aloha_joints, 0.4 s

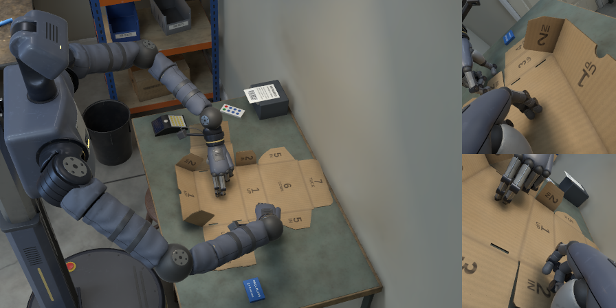R joints 52 38 -67 64 109 -53 -73, 586 -187 11, 4 13 -99, 25 96 14, 31, tips 15 15 107, 16 77 108, 6 43 74, -10 40 66, -21 39 60. L joints 66 29 -95 84 97 -41 -46, 493 17 16, 1 -1 -100, -1 100 -1, 78, tips 15 2 124, 24 -93 125, 7 -91 124, -10 -41 64, -22 -39 58. Torso joints 739. Base. Camera 221 -1228 1543, 17 66 -74, 97 -25 0
[1.153, 0.502, -1.667, 1.466, 1.691, -0.714, -0.801, 0.82, 0.015, 0.002, 0.124, 0.024, -0.093, 0.125, 0.007, -0.091, 0.124, -0.010, -0.041, 0.064, -0.022, -0.039, 0.058, 0.901, 0.668, -1.166, 1.113, 1.898, -0.930, -1.275, 0.32, 0.015, 0.015, 0.107, 0.016, 0.077, 0.108, 0.006, 0.043, 0.074, -0.010, 0.040, 0.066, -0.021, 0.039, 0.060, 0.739, 0.000, 0.000, 0.000]

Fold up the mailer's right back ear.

[1.132, 0.493, -1.665, 1.433, 1.708, -0.718, -0.836, 0.79, 0.015, -0.002, 0.125, 0.023, -0.092, 0.126, 0.007, -0.092, 0.125, -0.010, -0.041, 0.064, -0.021, -0.039, 0.058, 0.989, 0.656, -1.222, 1.218, 1.850, -0.912, -1.098, 0.28, 0.016, 0.018, 0.107, 0.016, 0.077, 0.108, 0.006, 0.043, 0.075, -0.010, 0.040, 0.066, -0.021, 0.039, 0.060, 0.738, 0.000, 0.000, 0.000]
